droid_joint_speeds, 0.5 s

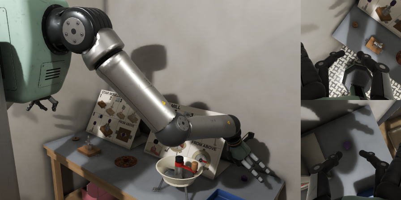R joints 4 38 18 65 -34 -47 147, 513 -684 84, 38 -32 -87, -65 -76 0, 40, tips 0 -30 145, 23 103 129, 0 28 146, -23 103 129. L joints -10 -1 8 134 -18 -94 110, 473 269 262, 50 9 -86, 17 -99 -1, 28, tips 0 24 145, 23 -103 129, 0 -22 147, -23 -102 129. Torso joints 921. Base. Camera -503 -610 621, 92 31 -25, 32 -95 0

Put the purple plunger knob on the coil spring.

[0.10, -0.03, -0.13, -0.14, 0.14, 0.04, -0.06, 0.68, 0.000, 0.000, 0.000, 0.000, 0.000, 0.000, 0.000, 0.000, 0.000, 0.000, 0.000, 0.000, 0.00, 0.00, 0.00, 0.00, 0.00, -0.01, 0.00, 0.78, 0.000, 0.000, 0.000, 0.000, 0.000, 0.000, 0.000, 0.000, 0.000, 0.000, 0.000, 0.000, -0.002, 0.000, 0.000, 0.000]
